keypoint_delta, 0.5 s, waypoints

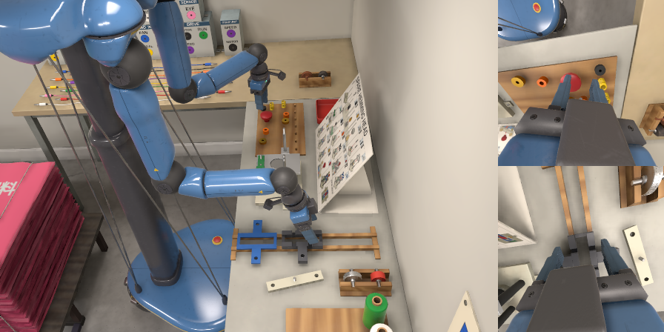R 87 1099 850, 34 94 -2, -5 0 -100, 74. L -50 1098 1494, 0 100 -1, 37 1 93, 38. Base. Camera 1175, -6 69 72, 100 9 0

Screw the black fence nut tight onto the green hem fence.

L502509542493499505507500500 B500500500
